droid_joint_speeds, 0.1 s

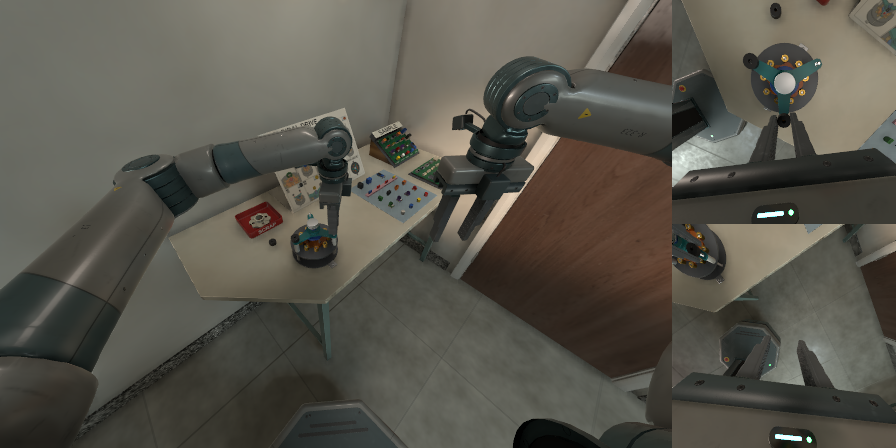R joints 106 56 -84 131 -71 98 -104, 438 -264 1008, 0 0 -100, 0 -100 0, 50. L joints 86 12 -82 92 86 -97 158, 594 -31 890, 0 0 -100, 98 -19 1, 23. Torso joints 621. Base. Camera 137 -7 1349, 71 -5 -70, -7 -100 0

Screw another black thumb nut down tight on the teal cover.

[0.00, 0.00, 0.00, 0.00, 0.00, 0.00, 0.00, 0.61, -0.02, -0.02, -0.01, -0.01, -0.03, 0.02, 0.00, 1.00, 0.000, 0.000, 0.000, 0.00]
